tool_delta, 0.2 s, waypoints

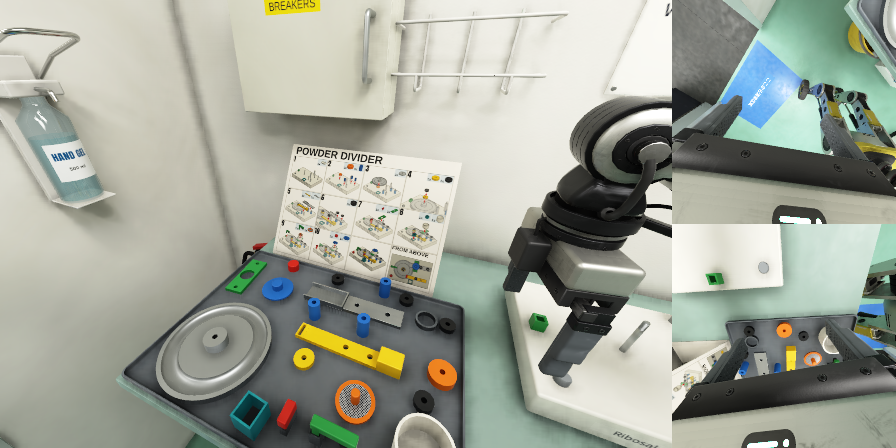R 235 258 216, 0 100 0, -22 0 -98, 110. L -451 242 55, 0 100 0, 100 0 6, 110. Base. Head -4 31. Camera 440, 0 51 86, 100 0 0

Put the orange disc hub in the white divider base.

R500500500500500500500 L500500500500500500500 B500500553
